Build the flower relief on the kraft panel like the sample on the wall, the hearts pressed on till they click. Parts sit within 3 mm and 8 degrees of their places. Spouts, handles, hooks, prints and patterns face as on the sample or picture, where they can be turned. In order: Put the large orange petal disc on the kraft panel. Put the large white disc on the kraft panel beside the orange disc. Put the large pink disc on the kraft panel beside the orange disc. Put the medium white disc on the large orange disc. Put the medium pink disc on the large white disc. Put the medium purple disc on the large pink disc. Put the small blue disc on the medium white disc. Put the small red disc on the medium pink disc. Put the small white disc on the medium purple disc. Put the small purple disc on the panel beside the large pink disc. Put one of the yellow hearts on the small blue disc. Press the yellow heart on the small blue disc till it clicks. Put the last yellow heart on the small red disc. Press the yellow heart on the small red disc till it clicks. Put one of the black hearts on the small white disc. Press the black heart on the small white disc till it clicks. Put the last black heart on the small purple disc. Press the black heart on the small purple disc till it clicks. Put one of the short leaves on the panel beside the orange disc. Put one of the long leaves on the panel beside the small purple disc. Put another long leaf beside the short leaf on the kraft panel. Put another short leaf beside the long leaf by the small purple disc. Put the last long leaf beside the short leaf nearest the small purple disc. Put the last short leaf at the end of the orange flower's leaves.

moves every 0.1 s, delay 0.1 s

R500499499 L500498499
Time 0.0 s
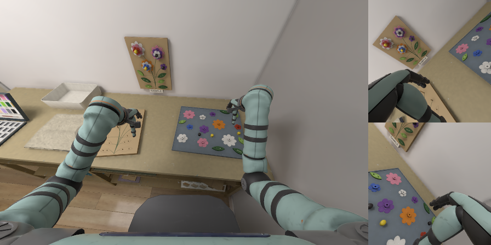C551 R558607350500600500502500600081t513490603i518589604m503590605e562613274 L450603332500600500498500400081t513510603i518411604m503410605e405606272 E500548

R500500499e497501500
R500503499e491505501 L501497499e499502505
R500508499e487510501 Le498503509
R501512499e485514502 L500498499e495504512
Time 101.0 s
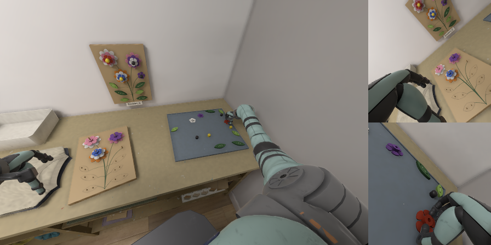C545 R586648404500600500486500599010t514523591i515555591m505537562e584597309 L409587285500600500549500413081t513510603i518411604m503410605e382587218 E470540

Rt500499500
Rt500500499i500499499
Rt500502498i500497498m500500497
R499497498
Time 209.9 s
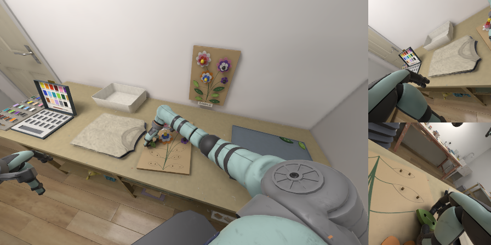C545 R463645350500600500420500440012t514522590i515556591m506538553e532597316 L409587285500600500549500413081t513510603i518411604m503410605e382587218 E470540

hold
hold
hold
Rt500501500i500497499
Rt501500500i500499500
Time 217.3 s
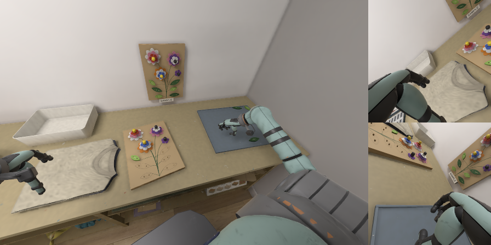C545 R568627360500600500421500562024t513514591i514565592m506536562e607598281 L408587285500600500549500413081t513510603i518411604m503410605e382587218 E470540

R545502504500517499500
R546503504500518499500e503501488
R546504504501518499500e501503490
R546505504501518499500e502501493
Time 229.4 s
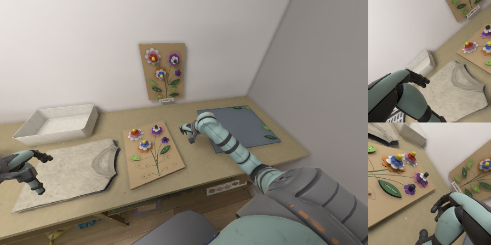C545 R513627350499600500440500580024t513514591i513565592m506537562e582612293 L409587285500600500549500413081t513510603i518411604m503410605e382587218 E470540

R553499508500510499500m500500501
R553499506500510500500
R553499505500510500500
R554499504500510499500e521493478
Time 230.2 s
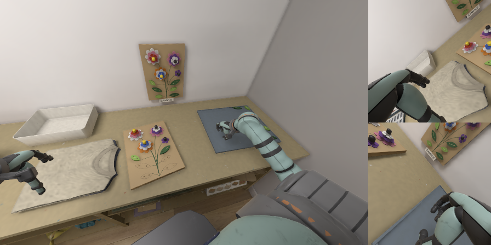C545 R560627357499600500467500594024t513514591i513565592m506537563e604604274 L408587285500600500549500413081t513510603i518411604m503410605e382588218 E470540

R553499507500510499500e508495490
R553499508500511500500e507494492
R553499508500511499500e506494495
R553500508500510499500e505494498
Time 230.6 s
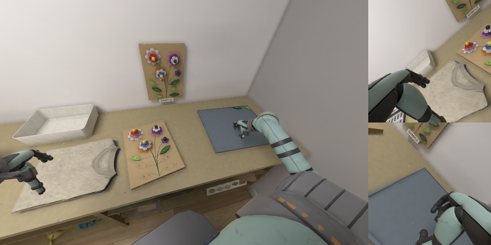C545 R584627360499600500482500598024t513514591i513565592m506537563e609601269 L408587285500600500549500413081t513510603i518411604m503410605e382587218 E470540

R553501508500510499500e504495501
R552502509500510499500
R552504509500510499500
R552505509501510499500
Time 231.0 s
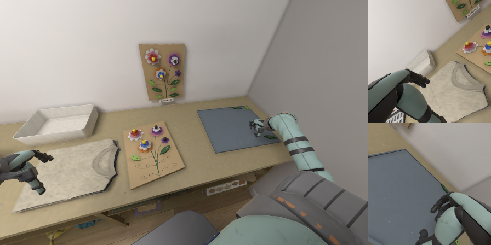C545 R608628364500600500497500600024t513514591i513565592m506537563e611598269 L408587285500600500549500413081t513510603i518411604m503410605e382588218 E470540

R552506509501510499500
R552507508500510499500
R550508508500510499500
R546510508500510499500
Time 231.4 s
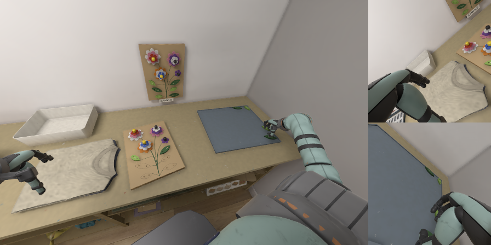C545 R632631368499600500512500599024t513514591i513565592m506537563e612595274 L408587285500600500549500413081t513510603i518411604m503410605e382588218 E470540

R535512506500507499500
R517515503
R504513500500501499500
R500506499
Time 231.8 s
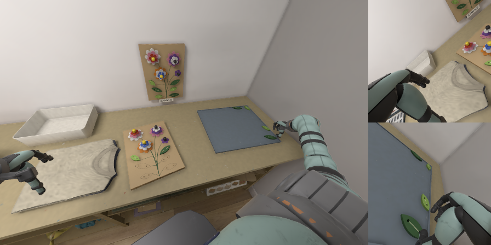C545 R647637370499600500522500598024t513514591i513565592m506537563e611592282 L408587285500600500549500413081t513510603i518411604m503410605e382588218 E470540

hold
hold
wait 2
R499498499
R498498499
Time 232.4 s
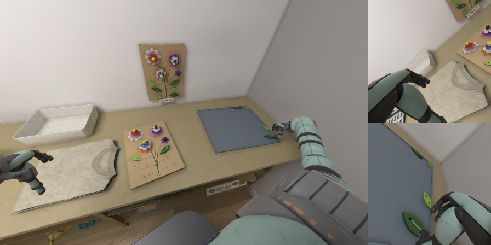C545 R647639370500600500523500597024t513514591i513565592m506537563e610592283 L408587285500600500549500413081t513510603i518411604m503410605e382588218 E470540

hold
hold
hold
R500505498501501500500
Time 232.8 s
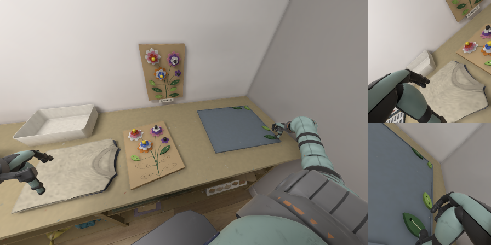C545 R647639370500600500523500597024t513514591i513565592m506537563e610592283 L408587285500600500549500413081t513510603i518411604m503410605e382588218 E470540

R500512498
R499515499
R499515499
R500513499
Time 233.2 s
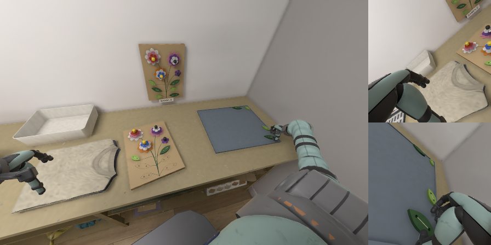C545 R647645370500600500523500597024t513514591i513565592m506537563e609594283 L408587285500600500549500413081t513510603i518411604m503410605e382588218 E470540

R500508499
R499503498
hold
hold
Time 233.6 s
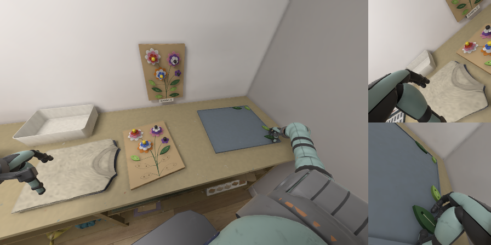C545 R647649370500600500523500597024t513514591i513565591m506537563e608595284 L408587285500600500549500413081t513510603i518411604m503410605e382588218 E470540

R500499499500501500500t500502500i500497500
Rt501505500i501495500
hold
Ri501495500
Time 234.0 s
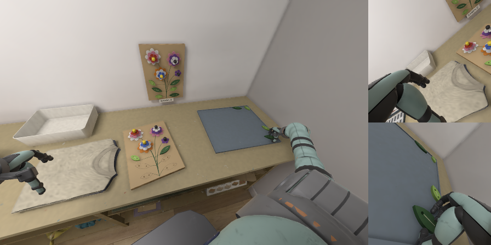C545 R647649370500600500524500597020t513517591i514562591m506537563e608595284 L408587285500600500549500413081t513510603i518411604m503410605e382588218 E470540

Ri500495500
Rt500501500i500495500
Rt500503500i500496501
Rt500500499i500499500
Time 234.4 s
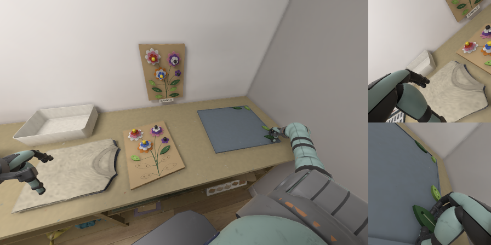C545 R647649370500600500524500597016t514519591i514557591m506537563e608595284 L408587285500600500549500413081t513510603i518411604m503410605e382588218 E470540

Rt500503499i500498499m500500497
Ri500497498
Rt501505499i501495499
R500497499i501495499m500500497
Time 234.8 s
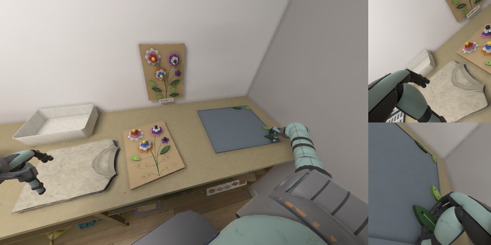C545 R647649370500600500524500597014t514520590i514557591m506537560e608595284 L408587285500600500549500413081t513510603i518411604m503410605e382588218 E470540

R500495499
R500491499t500504499m500500497
R499485499m500500497
R499473499
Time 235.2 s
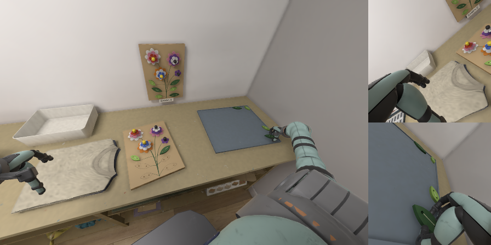C545 R647647370500600500524500597014t514520591i515556592m506537557e608595284 L408587285500600500549500413081t513510603i518411604m503410605e382588218 E470540

R499462498e508493494
R496458497m500500498
R492460496
R487474495
